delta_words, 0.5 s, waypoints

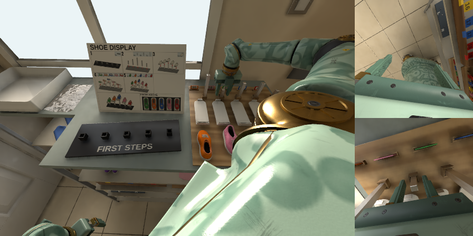R 234 433 547, 1 100 1, 100 -1 -3, 44. L -321 637 -23, 0 100 0, 65 0 76, 110. Base. Head -50 49. Camera 1298, 0 76 65, 100 0 0

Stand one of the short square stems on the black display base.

R up 1 away 1 tipaway 0 close 44 L right 0 B500500500
